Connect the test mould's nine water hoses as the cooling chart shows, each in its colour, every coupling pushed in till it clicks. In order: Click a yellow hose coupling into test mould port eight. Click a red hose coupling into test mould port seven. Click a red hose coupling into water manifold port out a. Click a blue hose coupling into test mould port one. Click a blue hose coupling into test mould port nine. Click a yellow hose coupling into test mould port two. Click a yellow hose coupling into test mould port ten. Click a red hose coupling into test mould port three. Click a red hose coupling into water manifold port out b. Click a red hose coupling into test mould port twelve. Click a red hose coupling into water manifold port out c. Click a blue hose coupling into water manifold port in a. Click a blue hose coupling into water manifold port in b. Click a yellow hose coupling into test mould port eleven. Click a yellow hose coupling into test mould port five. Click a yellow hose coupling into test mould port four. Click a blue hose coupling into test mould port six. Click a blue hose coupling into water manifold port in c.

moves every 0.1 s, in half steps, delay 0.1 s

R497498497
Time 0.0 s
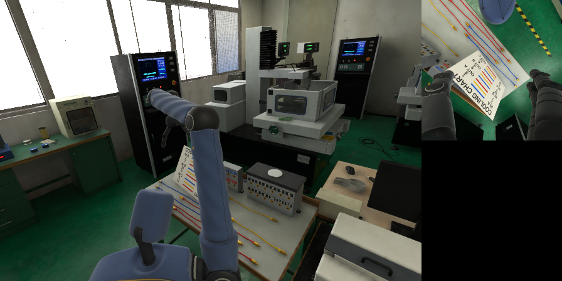C524 R449619521500600500400500497152t500408677i515590678m485590678e493557418

R498496496
R498492496e498496505
R497484497e501488506
R497476497e501480506
R498472496e501474506
R498466496e501468506
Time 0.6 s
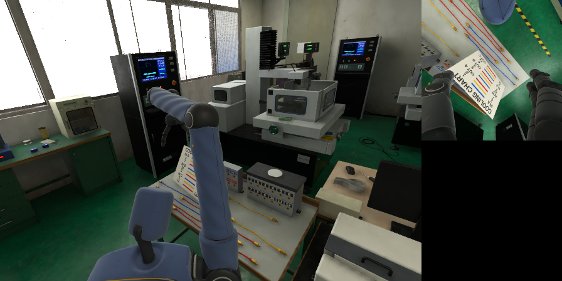C524 R449617521500600500400500497152t500408677i515590678m485590678e493554418

R497458499e499462507
R497452499e495458504
R497448497e485458500
R498444496e476458495
R497446497e482458499
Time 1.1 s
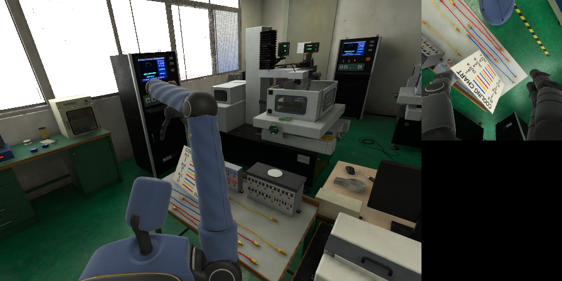C524 R449606521500600500400500497152t500408677i515590678m485590678e491544418

R497452497e491458504
R497456497e499460507
R498456496e499460507
R498454496e498460505
R497458497e501460506
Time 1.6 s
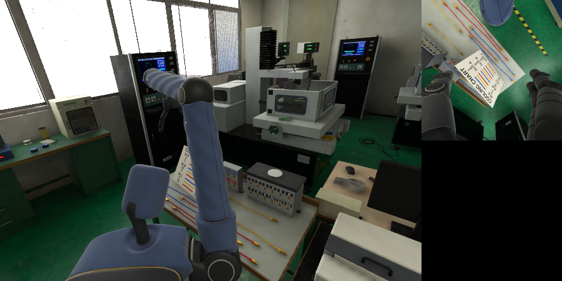C524 R449593521499600500400500497152t500408677i515590678m485590678e489532417

R497456497e498460505
R497456497e501460506
R497454497e498460505
R498456496e498460505
R498456496e501460506
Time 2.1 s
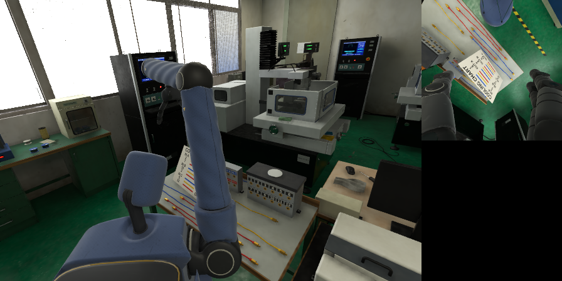C524 R449582521500600500400500497152t500408677i515590678m485590678e489521417

R497454497e496460506
R497454497e496460506
R497456497e499460507
R497458497e503460507
R498454496e495460504
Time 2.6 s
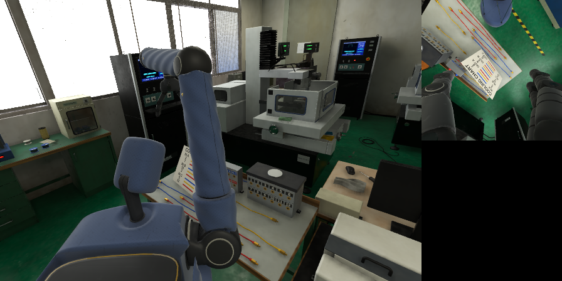C524 R449571521500600500400500497152t500408677i515590678m485590678e489510417

R498454496e495460504
R497456497e498460505
R497458497e501460508
R497454497e496460506
R497454497e499460507
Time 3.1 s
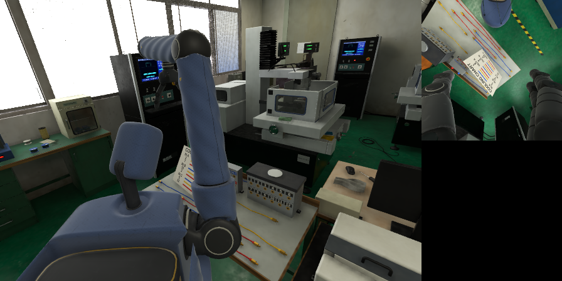C524 R449561521500600500400500498152t500408677i515590678m485590678e489498417

R497454497e498460505
R498458496e503460507
R498456495e498460505
R497454497e495460504
R497454497e496460506
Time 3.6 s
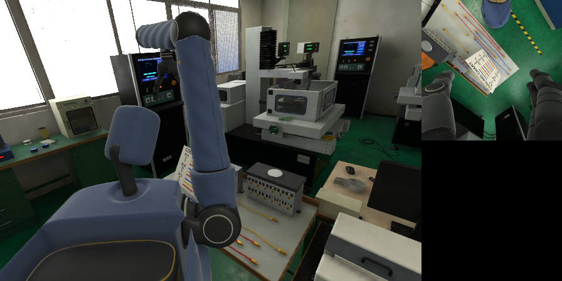C524 R449550521500600500400500498152t500408677i515590678m485590678e490487417

R496456495e500460509
R497456497e499460507
R497454497e495460504
R497454497e495460504
R496454495e498460505
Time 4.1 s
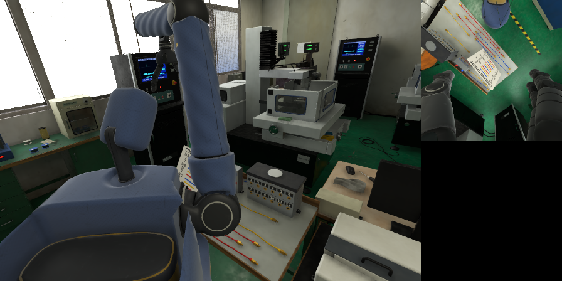C524 R449537522500600500400500497152t500408677i515590678m485590678e489476417

R498456495e499460507
R498456496e499460507
R497458497e501460508
R497460497e507460510
R497466497e520462515
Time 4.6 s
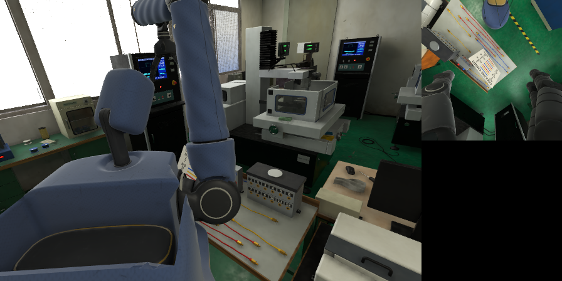C524 R449526521500600500400500498152t500408677i515590678m485590678e490464417

R497472497e517468514
R498478495e507480510
R498486495e498492505
R496492495e495498504
hold
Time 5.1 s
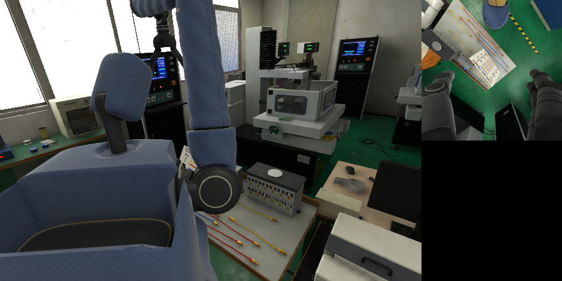C524 R449520521500600500400500498152t500408677i515590678m485590678e493457418

hold
hold
hold
B501504496
B502512490
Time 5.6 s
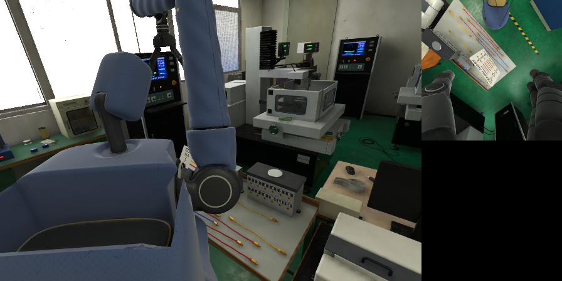C524 R449520521500600500400500498152t500408677i515590678m485590678e493457418

B503520483
B504528476
B505536470
B507543463
B509550457
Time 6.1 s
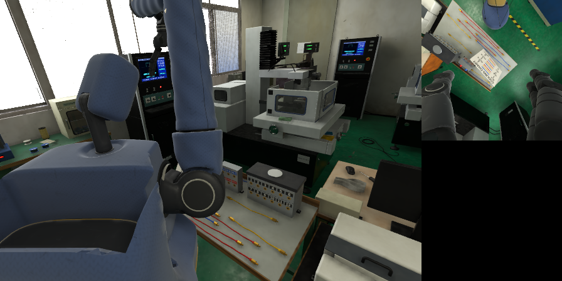C524 R449520522500600500400500506152t500408677i515590678m485590678e485457416

B510556452
B511561448
B512565445
B512569442
B513571440
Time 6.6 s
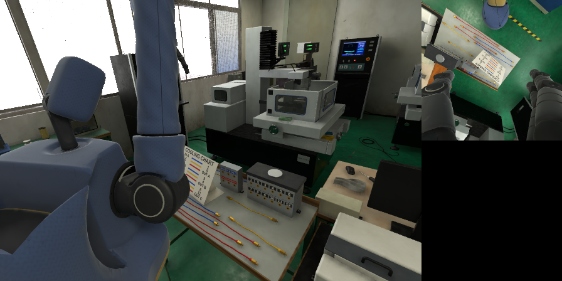C524 R450520525499600500403499524152t500408677i515590678m485590678e467457414

B514572439
B514572439
B513571439
B513569441
B512566444
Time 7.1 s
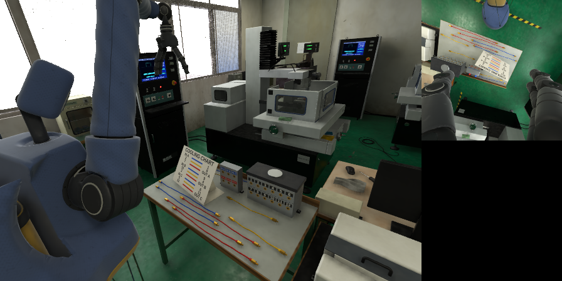C524 R452520527500600500411499545152t500408677i515590678m485590678e445457415

B511563447
B510558451
B509552455
B508546461
B507539467
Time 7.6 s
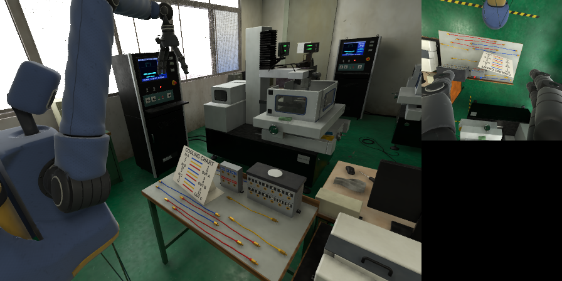C524 R453519529500600500420500561152t500408677i515590678m485590678e426457419

B505531474
B504523481
B502515488
hold
hold
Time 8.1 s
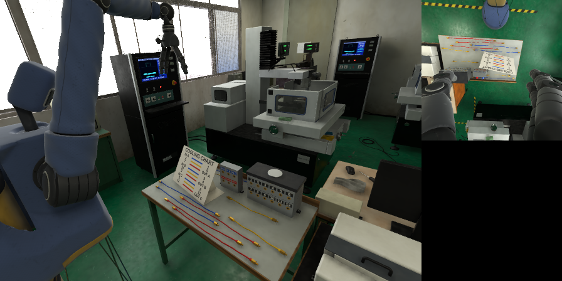C524 R454520530500600500425500566152t500408677i515590678m485590678e417457423

hold
hold
hold
hold
hold
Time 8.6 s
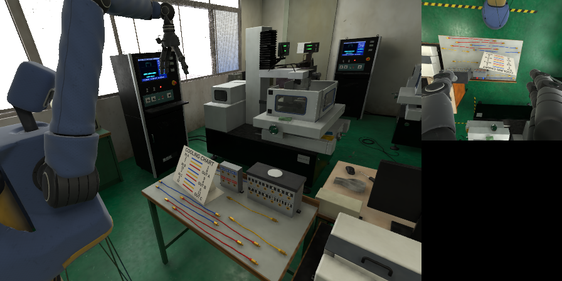C524 R455520529500600500425499566152t500408677i515590678m485590678e416457423

hold
hold
R496498498 E501502
E510517
E523539
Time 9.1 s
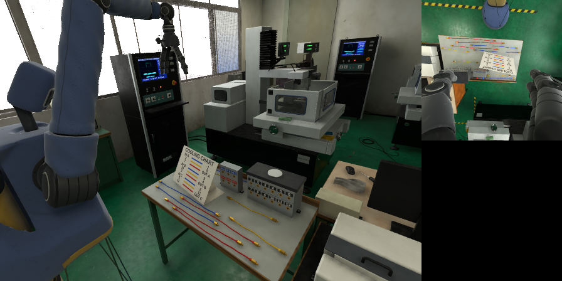C524 R454519529500600500425500566152t500408677i515590678m485590678e417457423

E532555
E530550
hold
hold
hold
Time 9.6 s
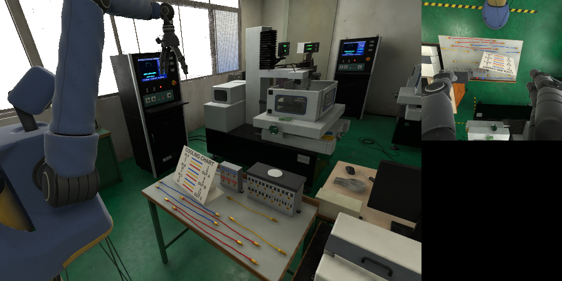C524 R454520529500600500425500566152t500408677i515590678m485590678e416457424

hold
hold
hold
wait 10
R502514497500498500500t500508500i500492500m500492500e524504491
R510534495500494500500t500512500i500488500m500488500e548504475
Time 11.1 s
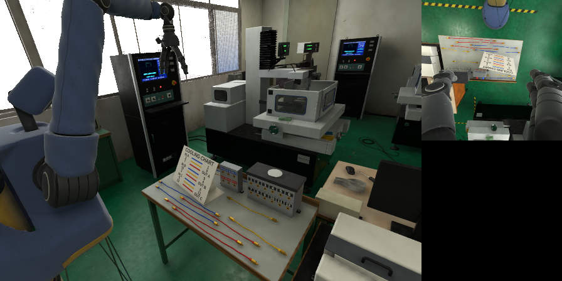C524 R454520529500600500425500566152t500408677i515590678m485590678e416457424

R521560492500490500500t500511500i500489500m500489500e577510465
R531580488500486500500t500509499i500490499m500490499e602520463
R535596488502482501500t500507500i500489500m500489500e614530466
R538602490503480499500t500506500i500489500m500489500
R537602489503476499500t500506500i500488500m500488500
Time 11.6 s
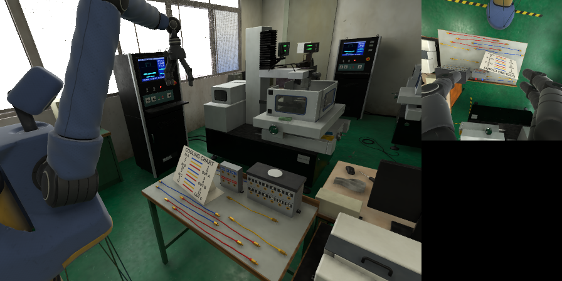C524 R461537527500600500419500558126t500424677i515573678m485573678e436460415

R533600487502474501500t500507500i500489500m500489500
R534600486500474500500t500507500i500489500m500489500e599550490
R536600487501472498500t500508500i500489500m500489500
R540602487503470499500t500508500i500488500m500488500e590556494
R538602488502470501500t500509499i500488496m500488496e584558497
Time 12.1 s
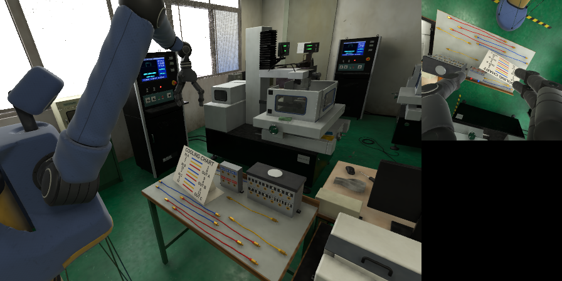C524 R473565524500600500407500538099t500434677i515556678m485556678e460471411

R536602487500470500500t500509500i500488491m500488491e591568501
R537602485500468500500t500510500i500488485m500488485e581564502
R539602486500466500500t500509500i500488486m500488486e567560501
R538602488501466498500t500511494i500489491m500489491e572568501
R535600488501468498500t500512488i500490496m500490496e569570502
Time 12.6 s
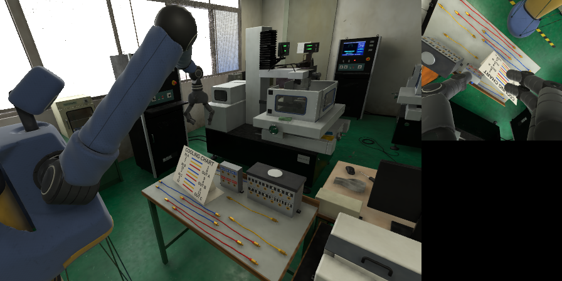C524 R484593521499600500400499509065t500448677i515535664m485535664e480486411

R538602488501468498500t500512485e569574502
R539602486500466500500t500512487i500494499m500494499e566578502
R538604488500466500500t500509493i500496500m500496500e559576503
R537604489501468498500t500507497i500497500m500497500e561584504
R533602492501468498500t500505499e554580504
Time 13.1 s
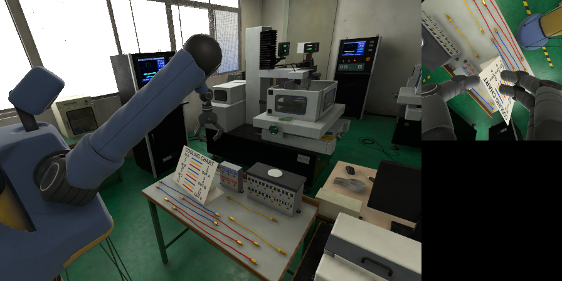C524 R495621518499600499402499478035t500467659i515525660m485525660e497505412

R530604492503468499500t500505500e552584506
R528606496501468498500t500503500e549588508
R527606498501470498500t500504499i500498499m500498499e544586512
R523608500500472500500t500503500i500500499m500500499e542594511
R521606503503474499500t500502499i500498499m500498499e536588514
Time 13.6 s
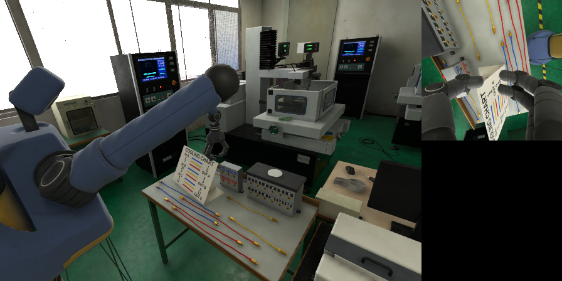C524 R504650516500600499413500451026t500474658i515523660m485523660e509526414

R519608504503474499500t500501501i500501501m500501501
R517608506501476498500i500501501m500501501
R515608507501478498500
R514604508501482498500e521586520
R512594507503484499500e525600508
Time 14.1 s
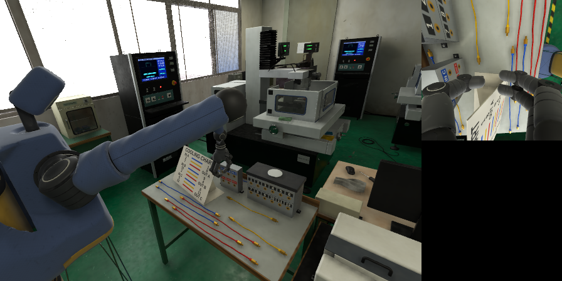C524 R510679518500600499426499432024t500476659i515523660m485523660e516545421

R510574503503488499500e522592502
R508548502e513560501
R502522501501498498500e505530503
hold
hold
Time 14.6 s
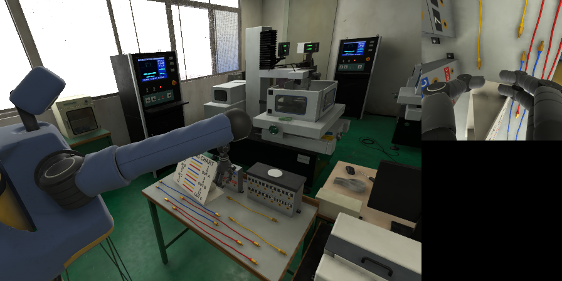C524 R514697519500600500433499426024t500476659i515523660m485523660e520562422

hold
hold
hold
R496496500
hold
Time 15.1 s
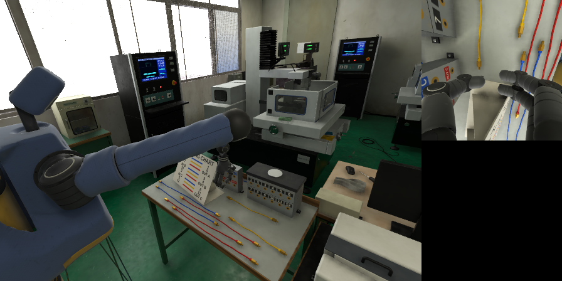C524 R513697519500600500433500426024t500476659i515523660m485523660e520562422

R495494501
hold
hold
hold
R496512502
R496530507
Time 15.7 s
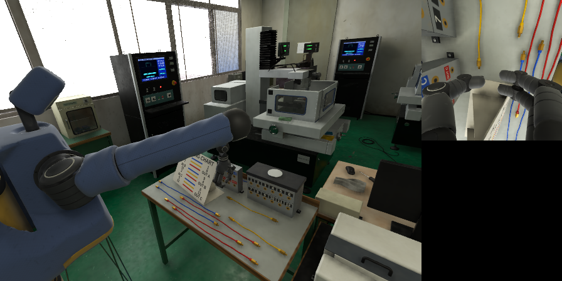C524 R513696519500600500433500426024t500476659i515523660m485523660e520562422

R495558513
R493578519
R493590519
R491586518e493554535
R495564513e493540526
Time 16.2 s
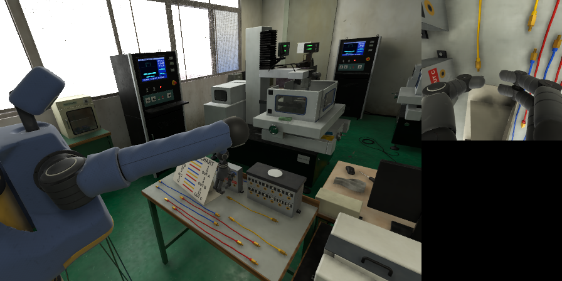C524 R512713523500600499433499426024t500476659i515523660m485523660e519573429

R495538509
R495514504
hold
hold
hold
